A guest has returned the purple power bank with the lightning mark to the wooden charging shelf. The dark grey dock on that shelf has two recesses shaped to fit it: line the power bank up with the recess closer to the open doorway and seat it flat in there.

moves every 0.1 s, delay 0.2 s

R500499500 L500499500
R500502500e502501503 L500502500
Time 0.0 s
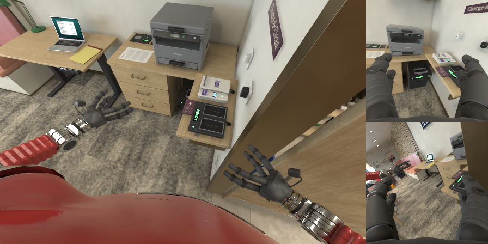C557 R549620289432507573569541560126t518426647i518574647m482574647r482426647e629580184 L430620355558507581581490443126t518574647i518426647m482426647r482574647e364577242

R500508500e506505508 L500508500e498505504
R500517500e508510510 L500517500e496511506
R500523500e508516511 L500523500e497516507
R500525500e506518510 L500525500e498519506
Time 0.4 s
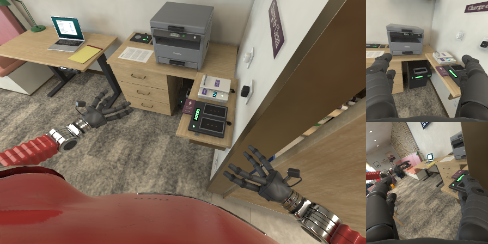C557 R549620289432507573569541560126t518426647i518574647m482574647r482426647e631579187 L430620355558507581581490443126t518574647i518426647m482426647r482574647e364576243

R500523499e506517509 L500523500e498518505
R500518499e506515508 L500518499e497516503
R500509500e506509506 L500509500e497510502
Re504502504 L500502500e497503501
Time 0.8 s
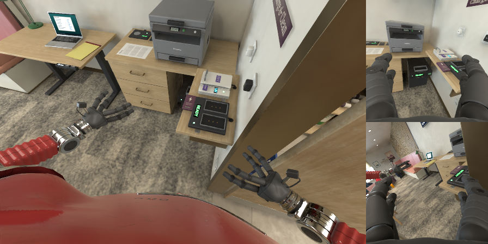C557 R549621289433507573569541559126t518426647i518574647m482574647r482426647e634576190 L430621355558507581581490443126t518574647i518426647m482426647r482574647e363574245

hold
hold
hold
L501500500
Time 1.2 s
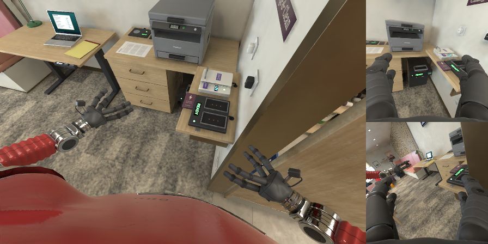C557 R549620289432507573569541560126t518426647i518574647m482574647r482426647e635575192 L430619355558507581581490443126t518574647i518426647m482426647r482574647e362573246

L510502502498503502500
L521504505496506504500
L534506510493508506500
L542508512492510507500
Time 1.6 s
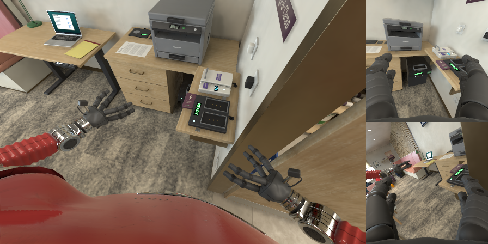C557 R549620289432507573569541560126t518426647i518574647m482574647r482426647e635575192 L434621356561511578579491440126t518574647i518426647m482426647r482574647e362572249

L543508512492511507500
L540507510492510506500e507501538
L535506509493508506500e507501533
L529505507494507505500e507497532
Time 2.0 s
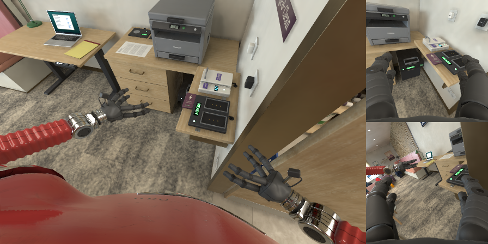C557 R549620289432507573569541559126t518426647i518574647m482574647r482426647e635575191 L452625360570525567571490430126t518574647i518426647m482426647r482574647e364574264

L525504506495506504500
L525504506495506504500
L524504506495506504500
L522503506496505504500
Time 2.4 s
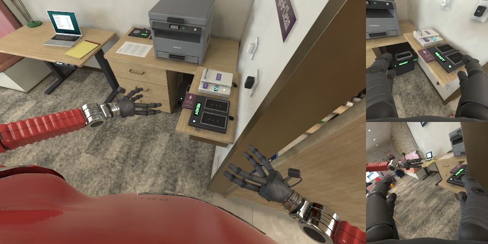C557 R549620289432507573569541560126t518426647i518574647m482574647r482426647e635575192 L465628363574534559565489425126t518574647i518426647m482426647r482574647e368573277

L521503505496505504500
L523503504496505503500
L522504506496505503500
L522506506495506504500
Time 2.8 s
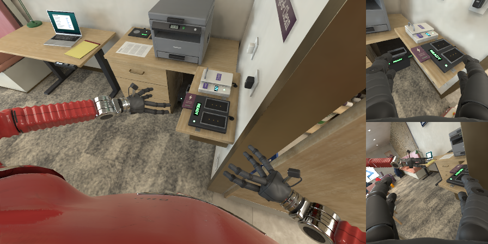C557 R549620289432507573569541559126t518426647i518574647m482574647r482426647e635575192 L474630366576541551560488421126t518574647i518426647m482426647r482574647e372569290

L522505506495506504500
L522505505496505504500
L524506505496506504500
L525508506495507504500
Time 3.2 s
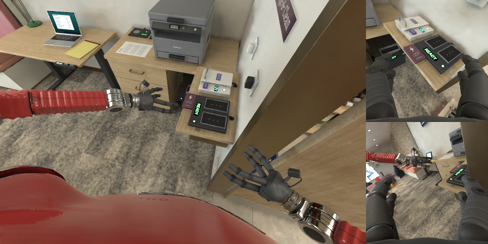C557 R549620289432507573569541559126t518426647i518574647m482574647r482426647e635575191 L484633368577548542554486417126t518574647i518426647m482426647r482574647e380563303

L526509508494507505500
L527512508494507506500
L527513508494507506500e547476536
L525514507494508506500e551479532
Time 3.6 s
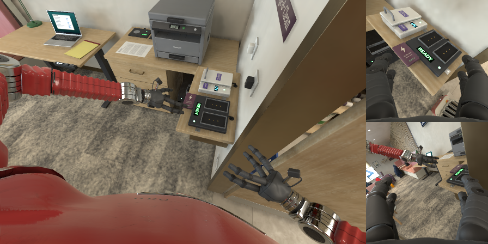C557 R549620289433507573569541559126t518426647i518574647m482574647r482426647e635575191 L495638371577556530546483413126t518574647i518426647m482426647r482574647e395553320

L519512505495506505500e543484523
L512507504497504503500
hold
hold
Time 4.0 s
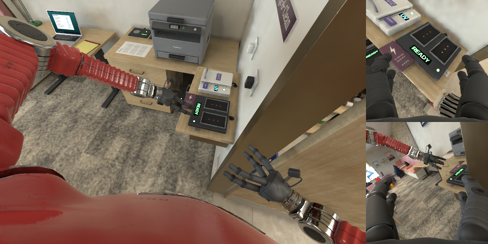C557 R548620289432507573569541559126t518426647i518574647m482574647r482426647e635575191 L503643373576562519540479411126t518574647i518426647m482426647r482574647e412546330

hold
L500499499
hold
hold
